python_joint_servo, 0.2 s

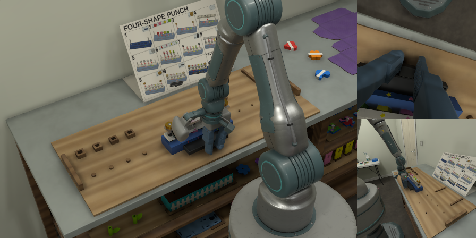R joints 11 24 136 7 21 -9, 394 -59 27, 0 4 -100, 15 99 4, 23. Torso joints 191. Base. Camera -482 761 1174, 60 -47 -65, -64 -77 -4
arm.servo_j([0.188, 0.410, 2.373, 0.120, 0.362, -0.153])
arm.gripper.move(0.023)
torso.move(0.191)
base.move(0.000, 0.000, 0.000)

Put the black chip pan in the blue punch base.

arm.servo_j([0.186, 0.432, 2.327, 0.114, 0.385, -0.131])
arm.gripper.move(0.000)
